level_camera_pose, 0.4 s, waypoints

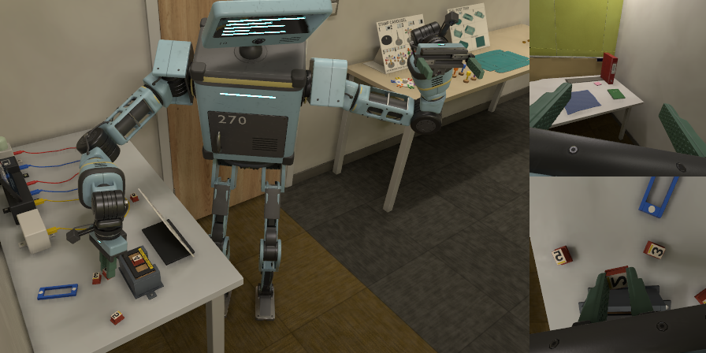R -371 910 808, -12 98 -13, -70 1 71, 23. L 466 382 980, 3 7 -100, -100 5 -2, 110. Camera 994, 3 58 81, 100 -5 0
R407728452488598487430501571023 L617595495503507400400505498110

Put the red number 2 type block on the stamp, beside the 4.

R411721457496598483404501529001 L616595495
